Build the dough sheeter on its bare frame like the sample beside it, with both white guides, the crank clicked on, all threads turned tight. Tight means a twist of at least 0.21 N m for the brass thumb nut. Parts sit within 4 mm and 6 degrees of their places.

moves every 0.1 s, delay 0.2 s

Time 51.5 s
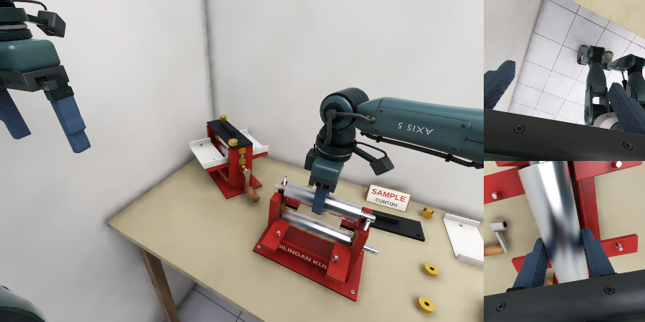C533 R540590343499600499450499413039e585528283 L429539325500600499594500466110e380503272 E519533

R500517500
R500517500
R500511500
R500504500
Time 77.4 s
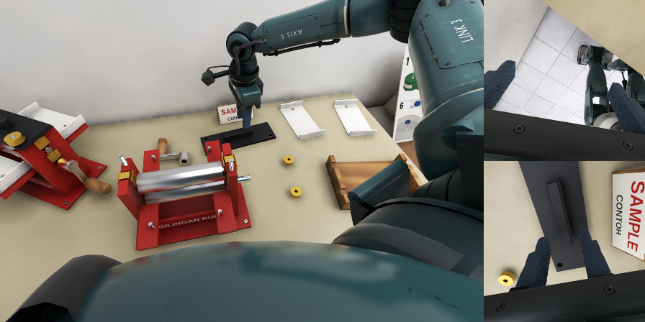C551 R498611375500600500467500595035e560526342 L379532238500600500585500553110e391497167 E467551

R500513500
hold
R500500500
R500500500
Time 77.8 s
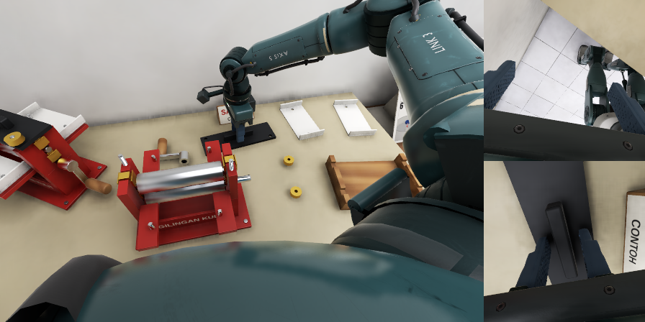C551 R495621373500600500467500595035e555531344 L379532238500600500585500553110e391497167 E467551

R500500500500500500465
hold
hold
hold
hold
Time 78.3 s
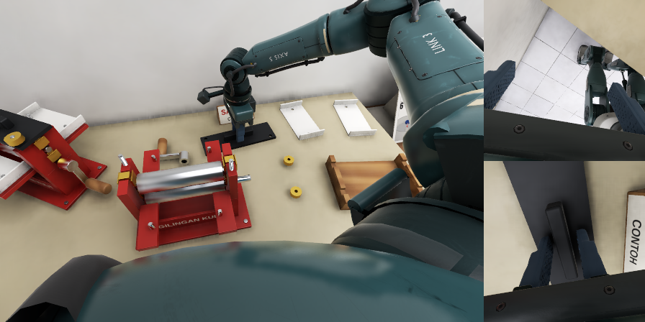C551 R495621373500600500467500595025e555531344 L379532238500600500585500553110e391497167 E467551

hold
R500497500
R499481500
R496462499e506480497
R490447495501497500500e502474497
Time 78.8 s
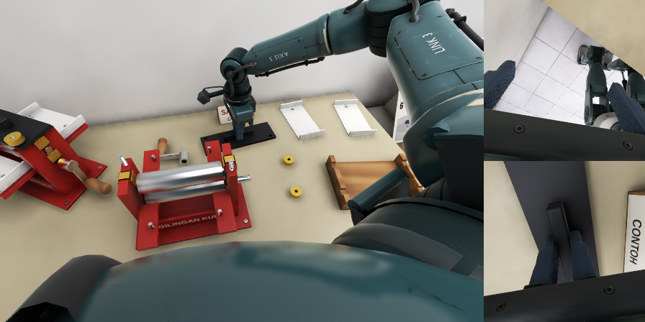C551 R495621373500600500467500595015e555531344 L379532238500600500585500553110e391497167 E467551

R485442491500491500500e500473496
R482443486500478500500
R482448483500465500500
R483455480500459499500
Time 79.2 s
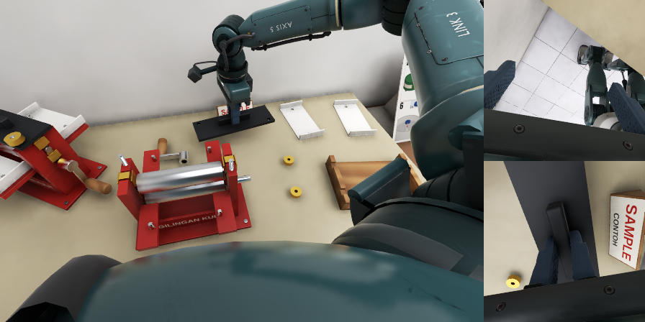C551 R491601372499600501462499593015e557521342 L379532238500600500585500553110e391497167 E467551

R485461478500458499500
R486466476500457500500
R486469475500457500500
R487473474500458500500
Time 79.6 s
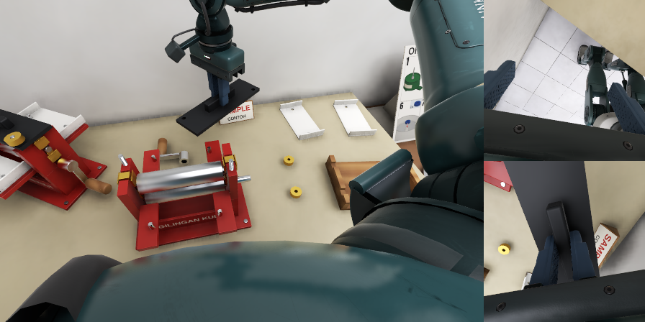C551 R484582364500600500419500559015e556514341 L379533238500600500585500553110e391497167 E467551

R488475472500458500500e494488497
R489478470500458500500
R490481468500457499500
R491485467500457499500
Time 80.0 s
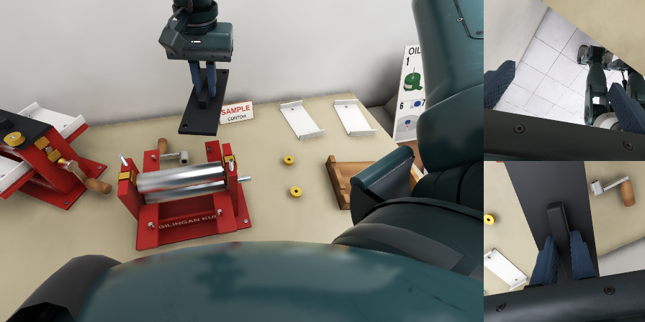C551 R479570352499600500400499500015e554510340 L379533238500600500585500553110e391497167 E467551

R491487465500458500500
R492490463500458500500
R493494462500458500500e490496499
R493499459500458499500e488496499
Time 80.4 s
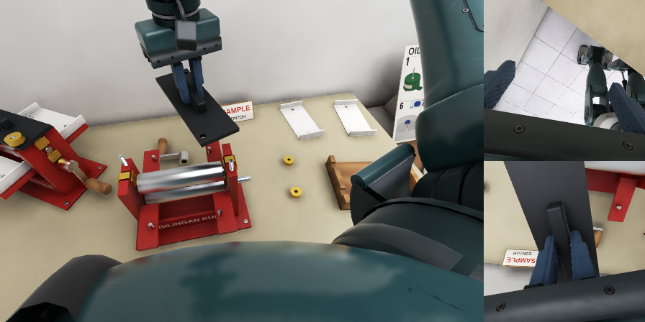C551 R474563338500600500419500441015e551507339 L379533238500600500585500553110e391497167 E467551

R494502457500458499500e485499500
R496509454499457499500e483502501
R497514454499459500500
R499517461500467500500
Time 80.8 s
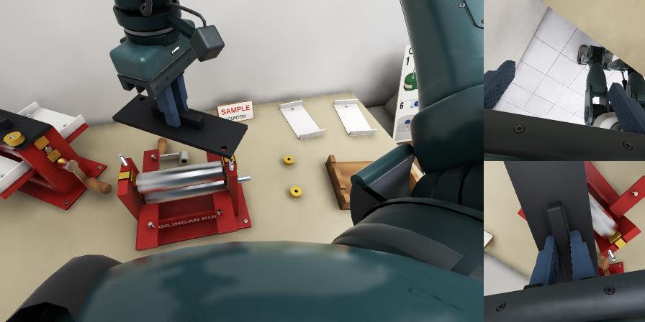C551 R472562321500600500469501405015e545506339 L379532238500600500585500553110e391497167 E467551

R500516471500477500500
R500510484499488500500
hold
hold
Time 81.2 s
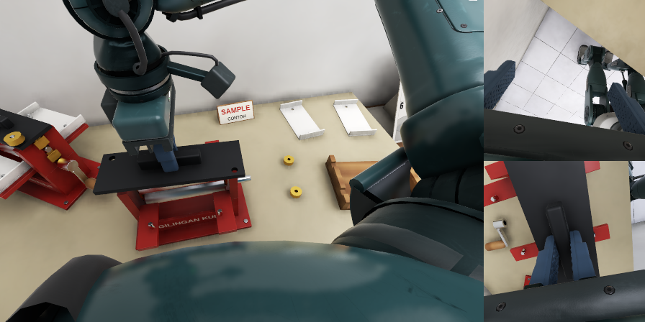C551 R471568305500600500518500402015e538508340 L379532238500600500585500553110e391497167 E467551

hold
hold
R499500511
R497500522
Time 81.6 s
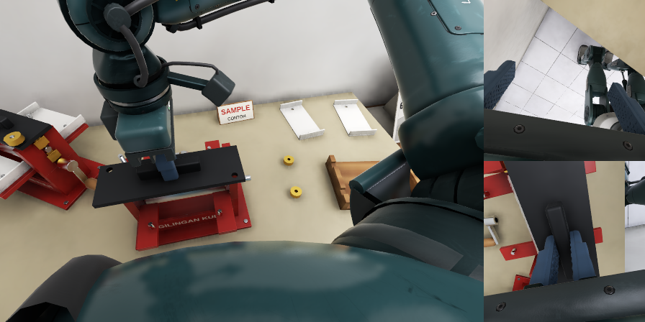C551 R471569303500600499521499402015e537509340 L379532238500600500585500553110e391497167 E467551

R496501528500501499500
R496501526
R498503516
R499504506
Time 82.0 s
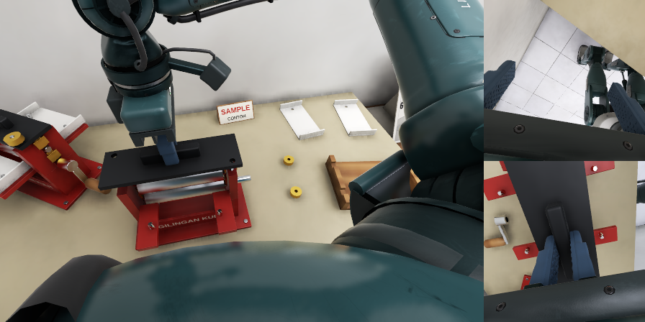C551 R470570312501600499520499402015e539510341 L379532238500600500585500553110e391497167 E467551

R500507500
R500509499
R500507500
hold
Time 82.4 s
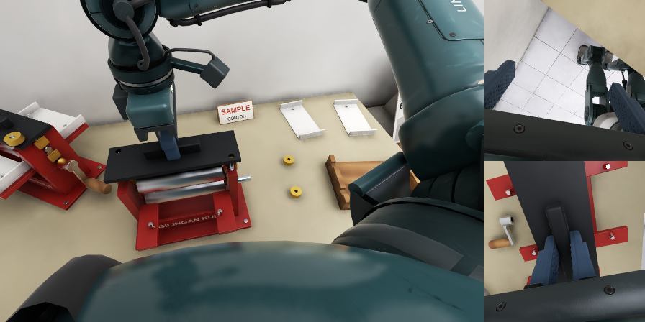C551 R469572315501600499520499402015e540512341 L379532238500600500585500553110e391497167 E467551

hold
hold
R500504500
R500508500
R500510500
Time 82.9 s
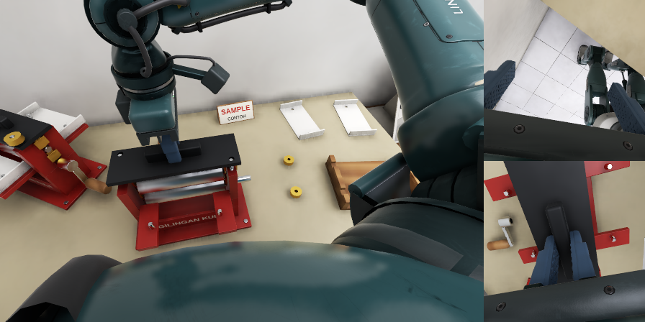C551 R469574315501600499520499402015e540513341 L379532238500600500585500553110e391497167 E467551

R500508500
R500507500
R500505500
hold
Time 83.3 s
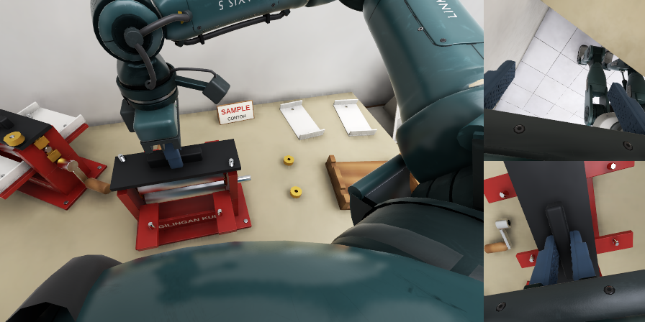C551 R469578315501600499520499402015e539515342 L379532238500600500585500553110e391497167 E467551

hold
R501501500500500500513
hold
hold
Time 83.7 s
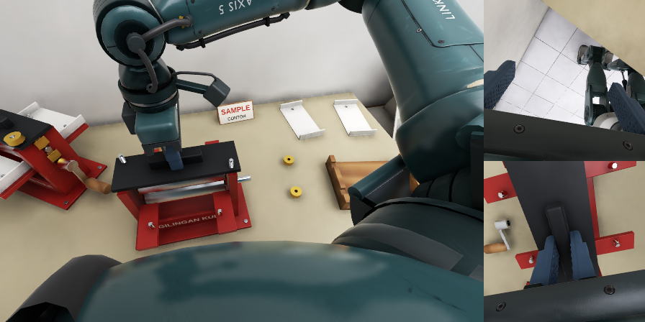C551 R469578315501600499520499402015e539515342 L379532238500600500585500553110e391497167 E467551

hold
R499491502500498500500e500493498
R497475506500495501500e503488497
R491474520500485502500e503493498
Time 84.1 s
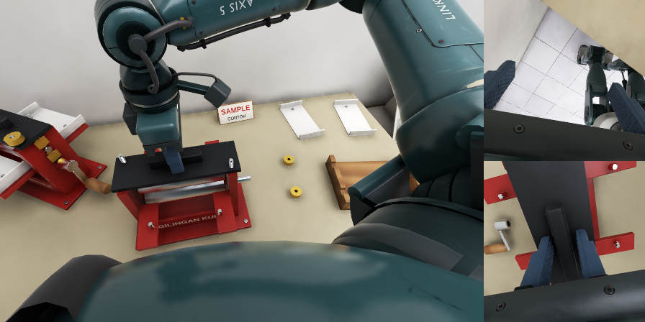C551 R470579315501600499521499402028e539516342 L379532238500600500585500553110e391497167 E467551

R482491540499472503500e500508502
R474512551497462504500e493521505
R471525551496456504500e484526505
R471532545496453504500
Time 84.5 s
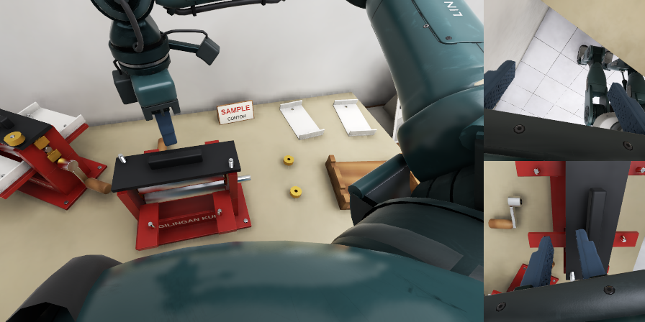C551 R464572327497600498548499412028e540514342 L379532238500600500585500553110e391497167 E467551

R471536540496453504500
R472538536495455504500
R474539533495459502500
R477539530496463501500
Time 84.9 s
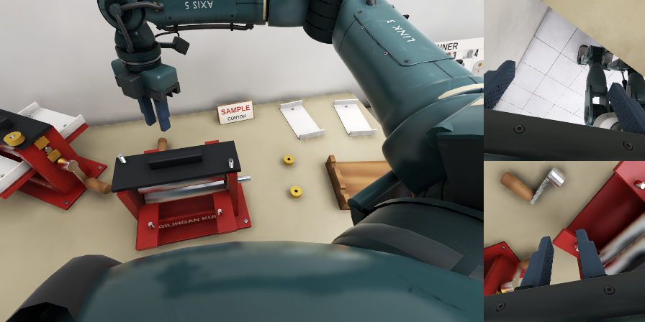C551 R452585345496599488592499460028e531526343 L379532238500600500585500553110e391497167 E467551

R482535526497471501500
R486529522498479500500
R492518515499487500500
R496508506
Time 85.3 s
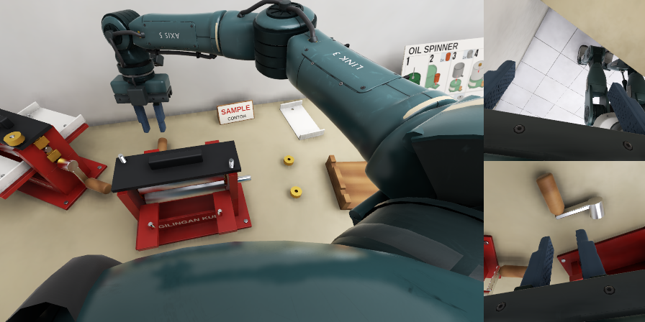C551 R444600357502598480600500507028e513537339 L379532238500600500585500553110e391497167 E467551

hold
hold
R499512498500500500516
R499525497
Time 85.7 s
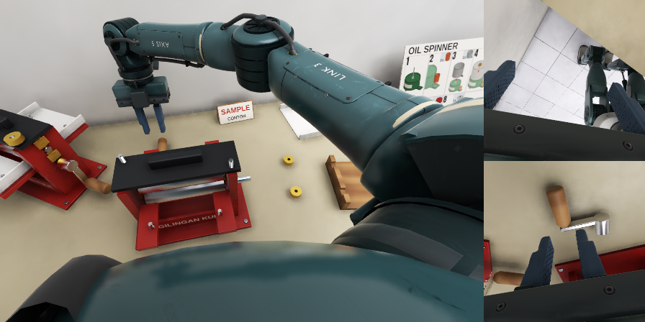C551 R442604360503598480599500515028e506540335 L379532238500600500585500553110e391497167 E467551

R499535495
R499536494
R500532494
R500523495
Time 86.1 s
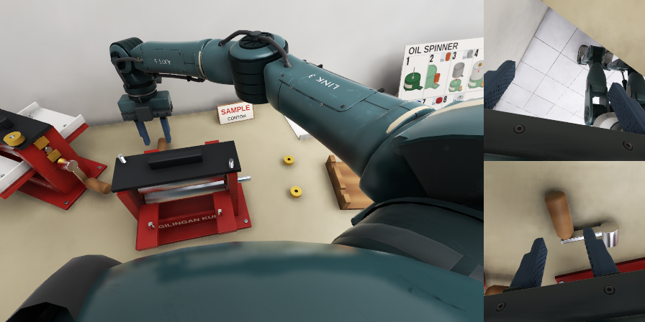C551 R442614358503598480599500515044e505545334 L379532238500600500585500553110e391497167 E467551

R500512498
R500504499
hold
hold
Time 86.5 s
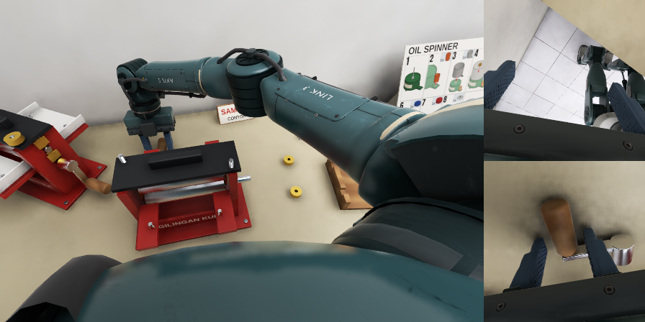C551 R442623357503598480599500515044e504550333 L379532238500600500585500553110e391497167 E467551

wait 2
R500500500500500500460
R500500500500500500460
R500500500500500500460
hold
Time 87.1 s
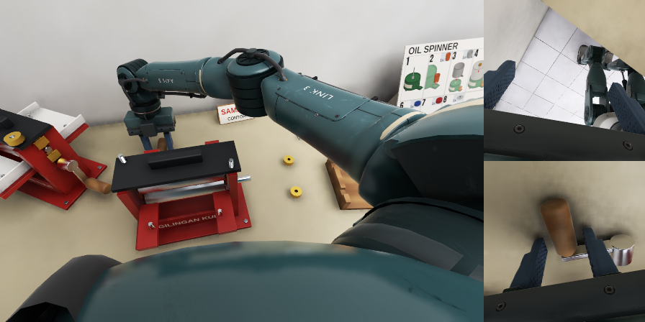C551 R442623356503598480599500515040e504550333 L379532238500600500585500553110e391497167 E467551

hold
hold
R500489500
R500469500
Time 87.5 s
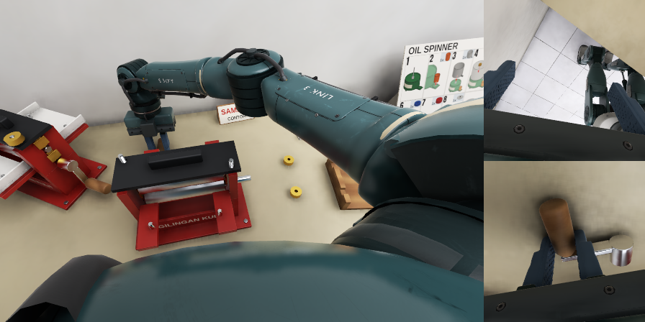C551 R442623356503598480599500515025e504550333 L379532238500600500585500553110e391497167 E467551

R500449501
R501437500
R500439499
R500452499
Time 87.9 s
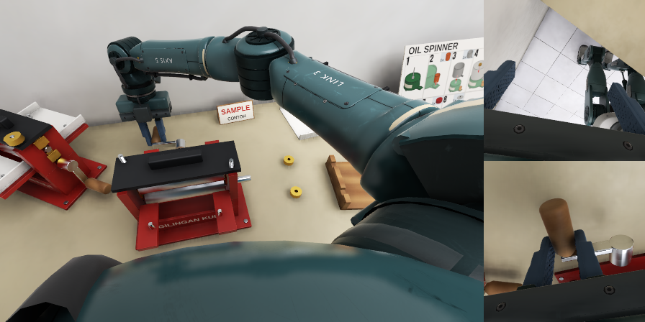C551 R442608357503598480599500515025e507544335 L379532238500600500585500553110e391497167 E467551

R500470499
R500487500
hold
hold
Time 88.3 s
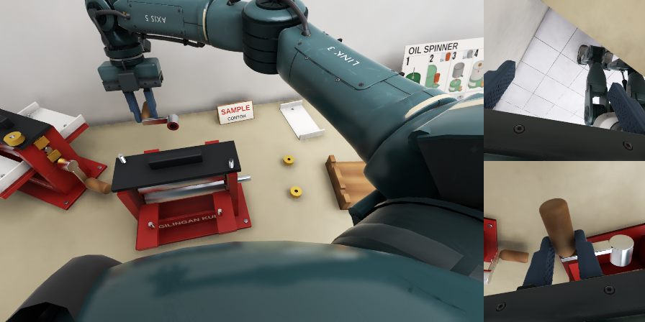C551 R442590356503598480599500515025e509534337 L379532238500600500585500553110e391497167 E467551

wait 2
B499500499
B495497489
B488493472
B481489455
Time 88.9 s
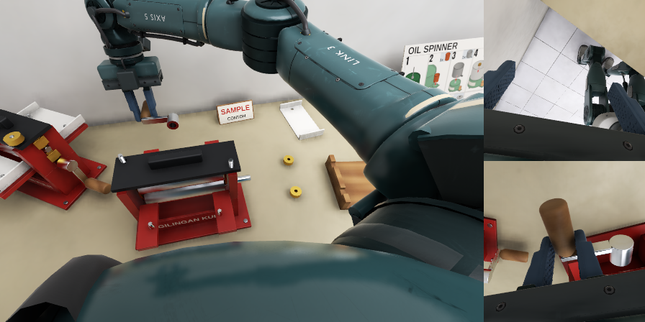C551 R442590356503598480599500515025e509534337 L379532238500600500585500553110e391497167 E467551

B477487447
B479488451
B485491465
B493496484
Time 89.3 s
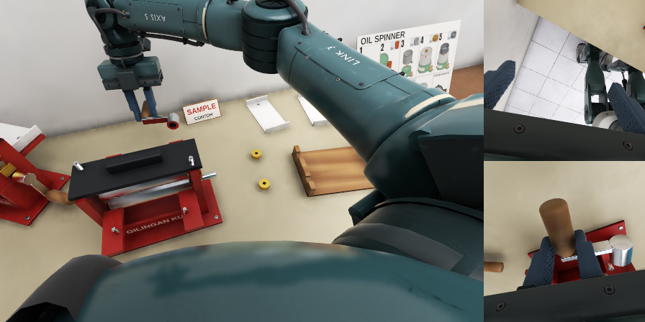C551 R442590357503598480599500515025e505534337 L379532238500600499585500553110e391497165 E467551

hold
hold
hold
hold
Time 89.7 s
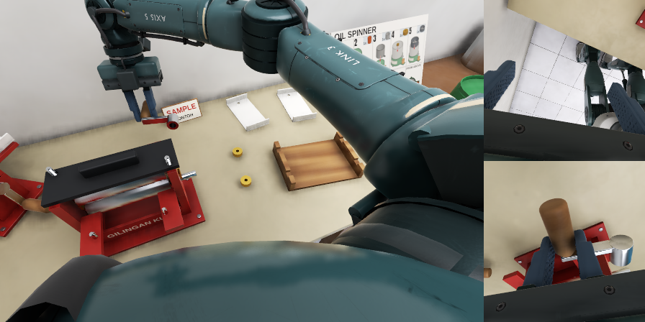C551 R442590356503598480599500515025e509534337 L379532238500600500585500553110e391497167 E467551

hold
hold
E502500
E518499
E543497
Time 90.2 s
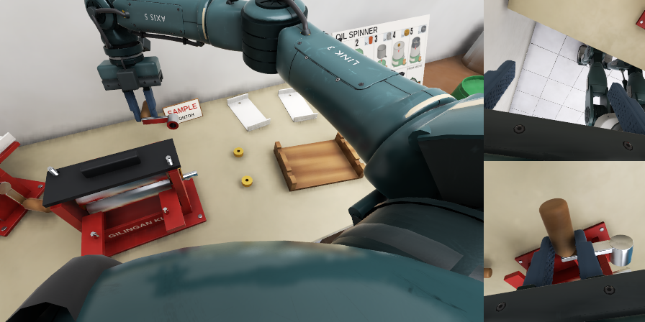C551 R442590356503598480599500515025e509534337 L379532238500600500585500553110e391497167 E468551

E565496
E568495
E550497
hold
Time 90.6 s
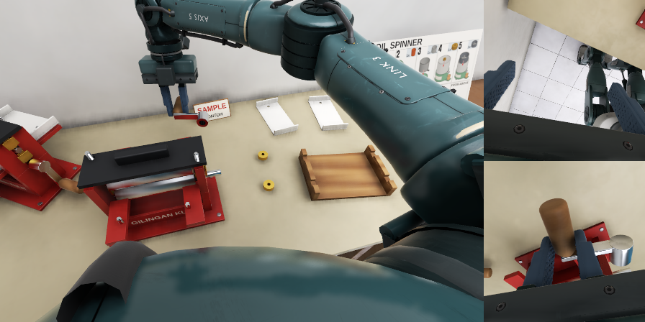C550 R464590364500598480600500498025e527534333 L382533258500600500593500537110e381497186 E478550

hold
hold
hold
hold
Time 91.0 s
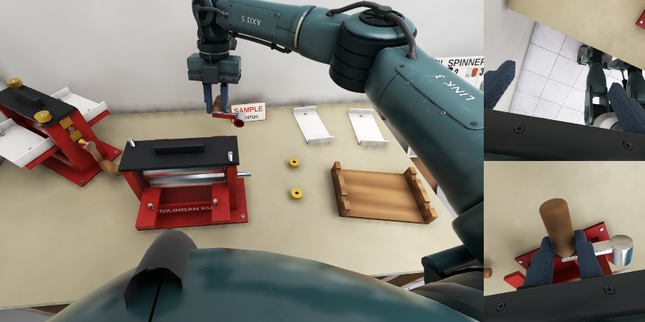C550 R482591367497598480599500484025e540534328 L386533273500600500597500525110e376497202 E485550

hold
R515490494500514500500
R531482488500528500500
R543487483500537500500
R544500479499541500500
R542510476499544500500
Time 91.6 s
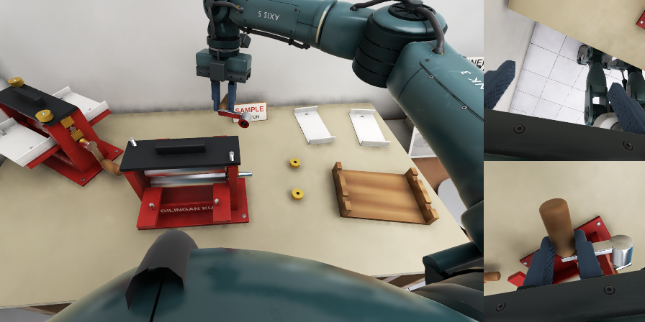C550 R488587365494598481594500466025e552532329 L386533273500600499597500525110e376497202 E485550

R539515474499544501500
R535523470500544501500
R529529468499542500500e546507478
R519530472499533500500e531506483
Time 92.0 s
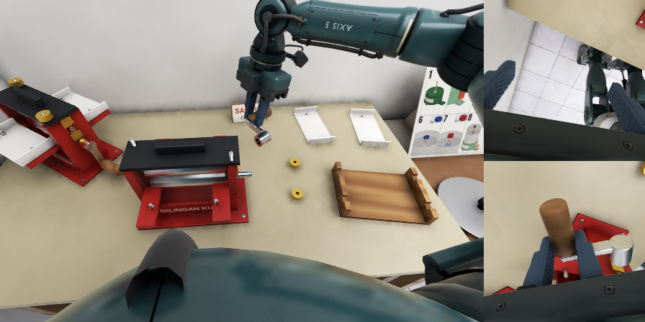C550 R506590355483598488557500418025e580533323 L386533273500600499597500525110e376497202 E485550

R511525479499523500500
R505515489499512500500
hold
hold
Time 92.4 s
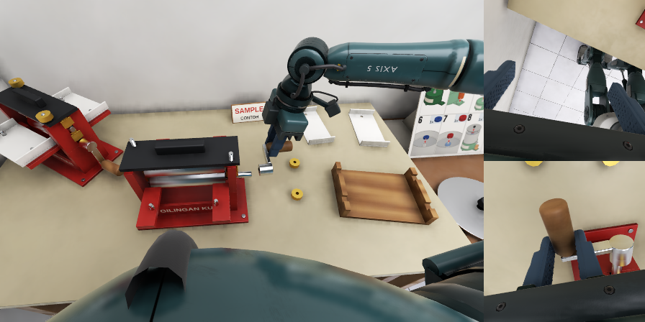C550 R515602344479598497511499401025e595536316 L386533273500600500597500525110e376497202 E485550

hold
hold
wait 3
R496499501501500500500
R492499501501501501500
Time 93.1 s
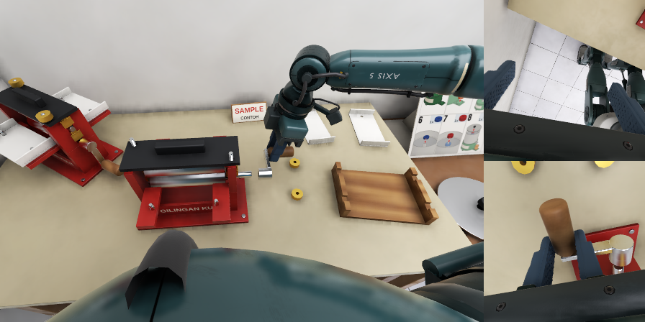C550 R515603343479598497508499400025e595536315 L386533273500600499597500525110e376497202 E485550

R491499501
R493500500
R492500500
R491500499
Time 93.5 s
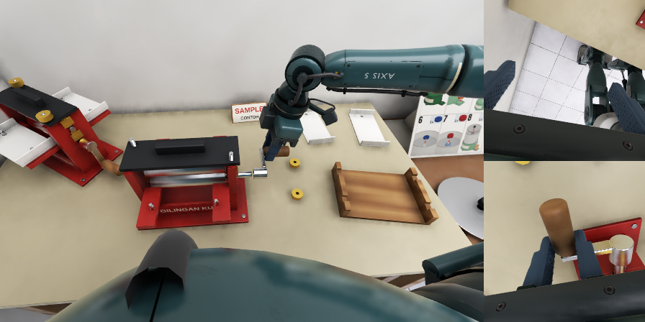C550 R512603343479598498507500400025e594537316 L386533273500600499597500525110e376497202 E485550

R493499499
hold
hold
hold
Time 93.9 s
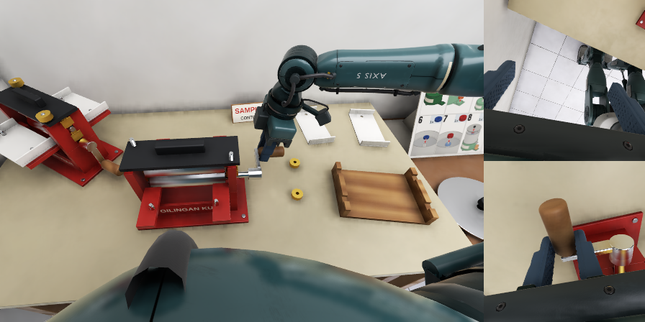C550 R509603343479598498507500400025e591537318 L386533273500600499597500525110e376497202 E485550

R494500500
R489500500
R487500499
R487500499
R486499499500501500500
